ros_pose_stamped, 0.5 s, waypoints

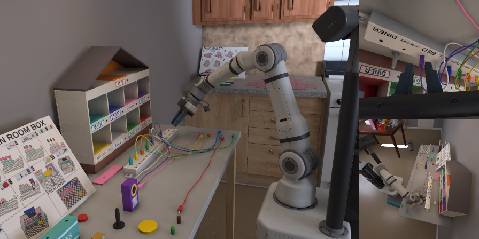R 624 -103 93, 52 40 -75, -69 71 -11, 19. Base. Camera -14 1152 562, 42 -86 -31, -90 -43 -3
pose: {position: {x: 0.6242, y: -0.1032, z: 0.0925}, orientation: {x: -0.369, y: 0.861, z: 0.084, w: 0.341}}
gripper: {position: 0.0187}
base: {forward: 0.0000, left: 0.0000, turn_left: 0.000}

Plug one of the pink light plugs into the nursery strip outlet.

pose: {position: {x: 0.5878, y: -0.1654, z: 0.1266}, orientation: {x: -0.532, y: 0.837, z: -0.040, w: 0.121}}
base: {forward: -0.0002, left: 0.0000, turn_left: 0.000}
